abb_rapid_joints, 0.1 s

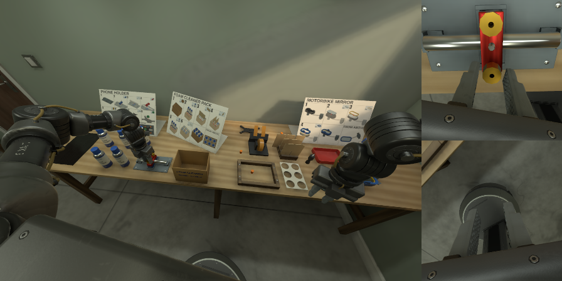R joints 111 43 -119 129 -70 3 12, 419 -290 241, 0 0 -100, -34 -94 0, 31. L joints 82 54 -112 80 -61 0 -70, 511 482 72, 0 0 -100, -12 -99 0, 31. Torso joints 828. Base. Camera 129 20 726, 68 17 -71, 24 -97 0
T_ROB_R: MoveAbsJ [111.0,43.2,-118.6,128.9,-70.1,3.2,12.2], vmax, fine, tool0;
T_ROB_R: g_MoveTo 30.7;
T_ROB_L: MoveAbsJ [82.3,53.5,-111.9,79.7,-61.4,0.4,-69.9], vmax, fine, tool0;
T_ROB_L: g_MoveTo 31.0;
Set_torso [828.2];
Set_base [0.0,0.0,0.0];

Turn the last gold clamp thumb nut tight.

T_ROB_R: MoveAbsJ [111.0,43.3,-118.6,128.8,-70.1,3.1,12.1], vmax, fine, tool0;
T_ROB_L: MoveAbsJ [80.4,53.9,-108.4,79.5,-63.1,-0.9,-42.9], vmax, fine, tool0;
